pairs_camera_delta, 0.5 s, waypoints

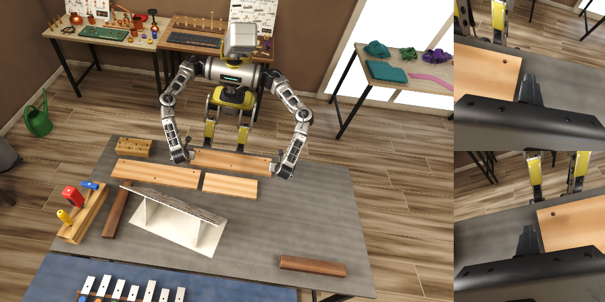R -216 4 1403, 4 -10 99, 99 14 -2, 0. L 274 75 1395, 3 -10 99, 99 14 -1, 0. Base. Camera 1921, 8 -62 -78

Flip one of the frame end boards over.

R: position x=+4 y=+23 z=+24 rotation rx=+0.1 ry=-0.3 rz=-0.4 | L: position x=-10 y=+17 z=+25 | base forward=+0 left=+0 turn_left=+0.0
